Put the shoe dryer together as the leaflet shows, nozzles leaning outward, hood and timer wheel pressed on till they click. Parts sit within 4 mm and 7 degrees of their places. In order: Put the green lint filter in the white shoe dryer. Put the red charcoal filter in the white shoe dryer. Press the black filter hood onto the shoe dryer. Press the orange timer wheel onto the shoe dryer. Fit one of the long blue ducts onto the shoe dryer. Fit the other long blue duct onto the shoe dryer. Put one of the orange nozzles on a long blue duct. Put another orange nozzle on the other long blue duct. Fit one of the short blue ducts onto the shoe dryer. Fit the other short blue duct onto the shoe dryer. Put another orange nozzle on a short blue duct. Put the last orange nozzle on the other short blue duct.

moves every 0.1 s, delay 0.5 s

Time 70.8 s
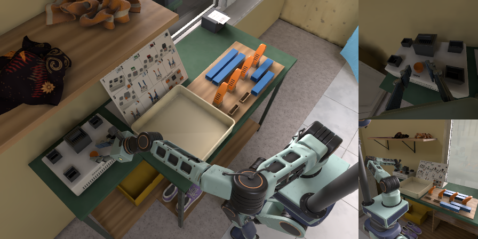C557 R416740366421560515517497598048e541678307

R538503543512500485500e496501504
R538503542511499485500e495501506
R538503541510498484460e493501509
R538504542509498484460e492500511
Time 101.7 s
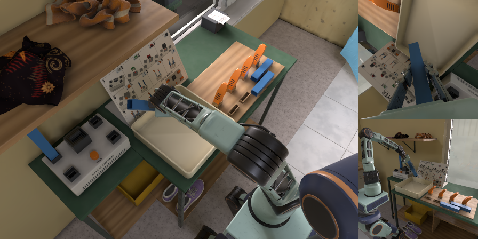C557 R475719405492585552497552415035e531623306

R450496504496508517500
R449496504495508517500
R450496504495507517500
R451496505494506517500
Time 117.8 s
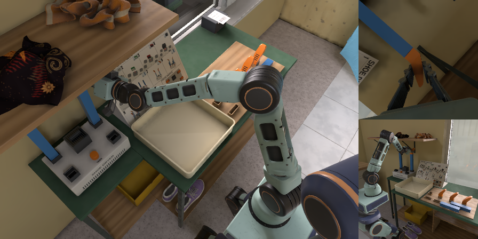C557 R408675410416516552448444435027e543626352

hold
hold
hold
hold
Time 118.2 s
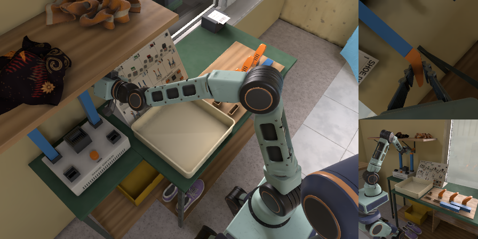C557 R407675410416517552448444436028e543626352

R509500495
R519501489
R526500484
R530502484499500500500
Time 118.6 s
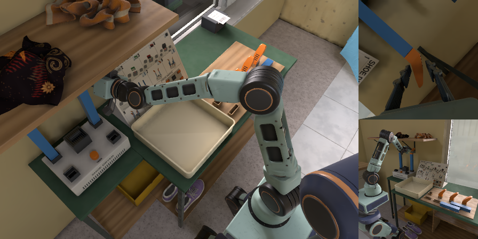C557 R407675410416519552448445435049e543626351

R535505489497501500500
R538509500495502499500
R538515515492503498500
R538520526489503498500
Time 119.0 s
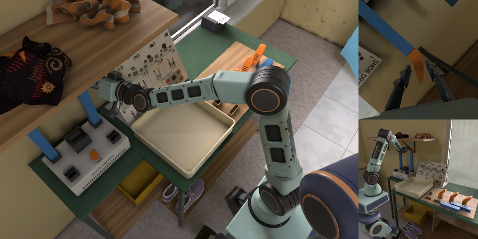C557 R413675407416519552448445435049e546624349

R538522532488504498500e521500510
R539522534488504498500
R537520532488504498500
R537520532488505497500
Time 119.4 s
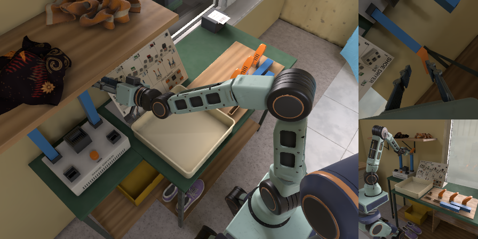C557 R428678404417522552446441439049e556618341

R539520531488505497500
R540520530488505497511
R541520530488506496500
R540520528488506496500
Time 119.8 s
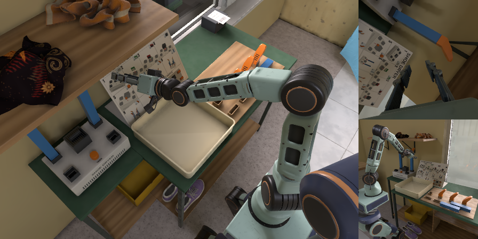C557 R445687418421533552442433453049e565618344

R541520527487506495500
R542520526487507495500
R544520526487507494500
R545520524487507493500
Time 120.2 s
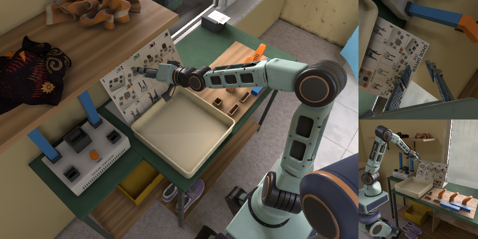C557 R462696431427545550436429471053e575621351

R544518523487508493500
R545518522487508493500
R547519521487508492500
R547519521487509491500
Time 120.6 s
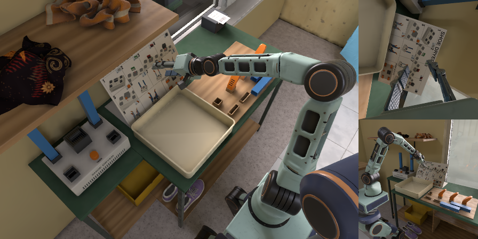C557 R480705443435560547429430491060e584624356

R547518520487509490500
R546518518488508490500e498510516
R547517517488509490500e498512518
R548518517488509489500e496514519
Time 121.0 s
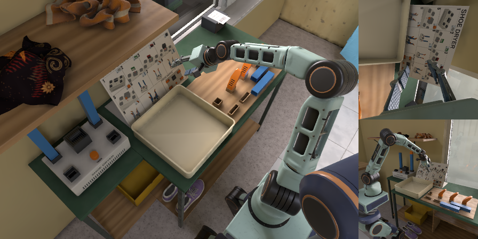C557 R500713453446574540423438512060e587626360

R546517516488509489500
R547517516488509489500
R546516515489509489500
R545516514490509488500
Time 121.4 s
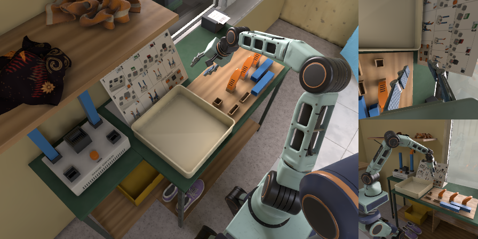C557 R521721461462588529418454533060e586630365

R543515513490508488500
R539515512491508490500
R529513510494506492500
R518509506497503494500
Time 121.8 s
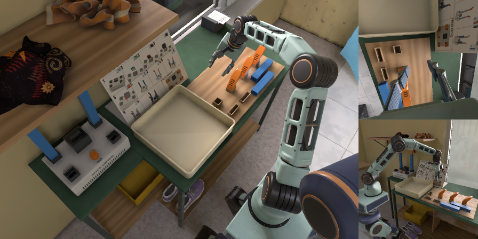C557 R542729468480597516418475551060e585637375

R508505503499502497500
R502502501
R500500500500500500500
hold
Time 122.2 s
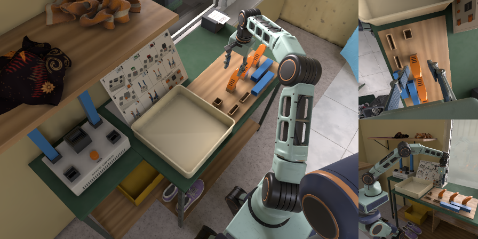C557 R560735473496600503423495563060e582648385

hold
R500508500
R501516499500499500500
R501521499e505506503
R500521499e505507504
R500519500
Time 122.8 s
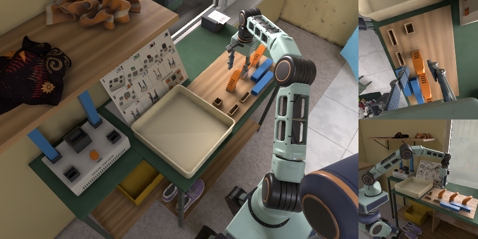C557 R563737474500600500424500565060e580652388

R500515500
R500508500
hold
R500500500
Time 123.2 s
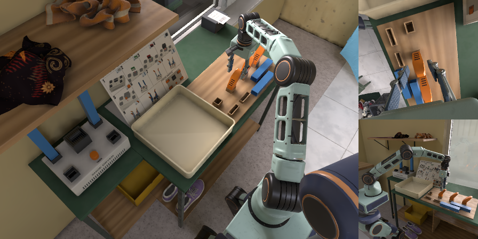C557 R563743473500600500423500564060e581653389

R500500500500500500466
hold
hold
hold
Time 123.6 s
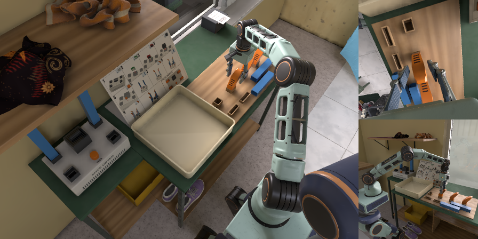C557 R563749473500600500423500564060e582655390

hold
hold
hold
hold
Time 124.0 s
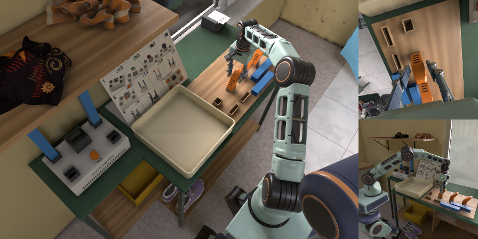C557 R563749473500600500423500564048e582655390

R500491500
R500482500
R500479500
R500484499500499500500
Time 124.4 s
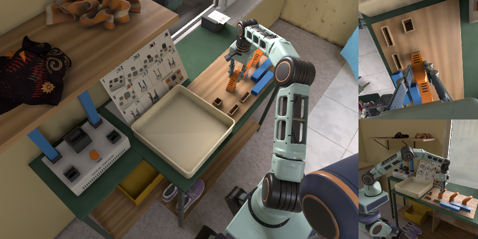C557 R563749473500600500423500564036e582655390

R500490500500492500500
R500496500500483500500
R500500500499471500500
R500501500499461500500
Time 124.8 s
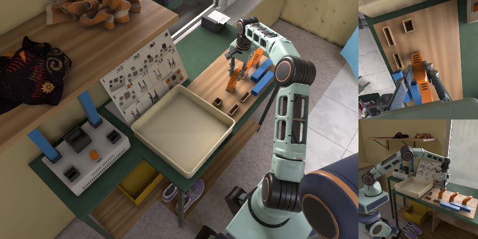C557 R563745474500600501423500564036e582654389

R500501500500453500500e511505502
R500500500500448500500
R501499500500446500500
R499500500500446500500
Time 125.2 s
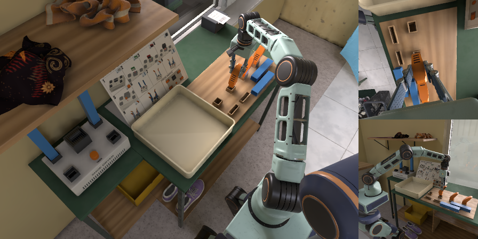C557 R563741473500600501416500554036e582653388

R500500500500446500500
R500500500500445500500e510506502
R500500500500445500500
R500500500500446500500
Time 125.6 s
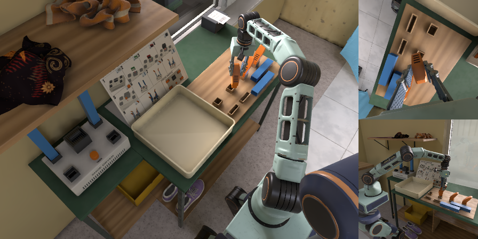C557 R563741473500600500401500489036e586655389

R500500500500446500500e509508502
R500500500500446500500
R500500501500448500500
R499499500500449499500
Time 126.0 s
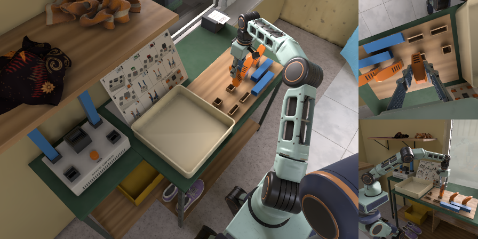C557 R563741473500600500440500420036e589657390

R499500500500457499500
R499500499500465500500e507505501
R495500494500480500500
R491500488499494500500
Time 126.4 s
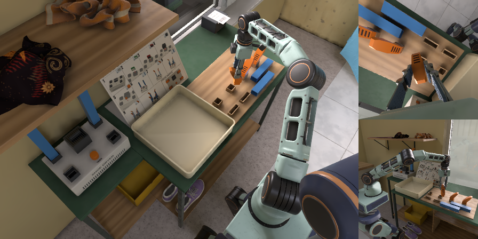C557 R563741473500600500516500401036e593660391

R489499486
R490499488
R494500492
hold
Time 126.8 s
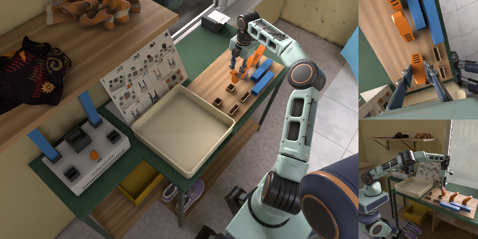C557 R563741473500600500573500431036e595662391

R500500500499500501500
hold
hold
hold
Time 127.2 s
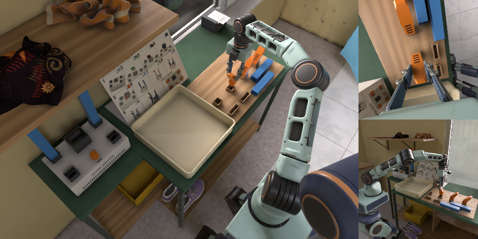C557 R559741468500600500576500435036e596659389

R500505500
R501510500
R501514500
R500514500
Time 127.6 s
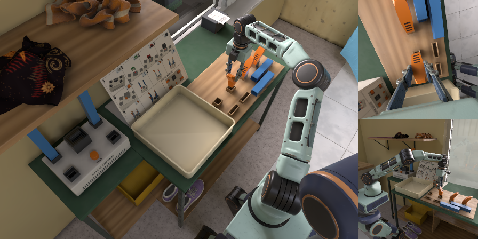C557 R558741468499600499576500435036e596659389

R500514500
R500512500
R500507500
R500502500
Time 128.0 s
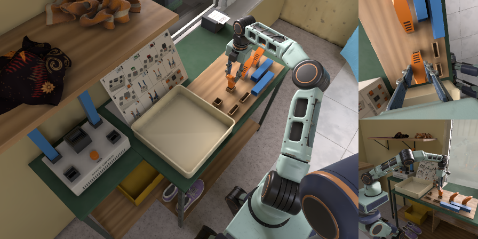C557 R558743467500600499576500435036e596659390

hold
hold
R500500500500500500522
hold
